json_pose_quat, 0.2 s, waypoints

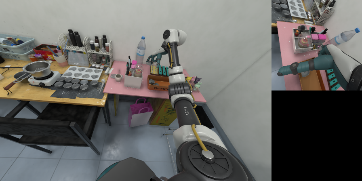R 530 -576 202, -18 2 -98, 98 11 -17, 96, tips 95 -23 82, 20 42 63, 3 136 116, -12 103 122, -21 37 55. Base. Head -38 36. Camera 168 -58 543, 49 -49 -72, -60 -79 13
{"arm": {"position": [0.530, -0.576, 0.202], "rotation": [0.072, -0.665, -0.741, 0.053], "gripper": 0.096, "thumb": [0.095, -0.023, 0.082], "index": [0.020, 0.042, 0.063], "middle": [0.003, 0.136, 0.116], "ring": [-0.012, 0.103, 0.122], "little": [-0.021, 0.037, 0.055]}, "base": [0.000, 0.000, 0.000], "head": [-0.661, 0.628]}

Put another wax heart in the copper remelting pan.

{"arm": {"position": [0.498, -0.612, 0.178], "rotation": [0.088, -0.639, -0.761, 0.068], "thumb": [0.095, -0.023, 0.083], "index": [0.020, 0.041, 0.064], "middle": [0.007, 0.137, 0.115], "ring": [-0.013, 0.099, 0.124]}}
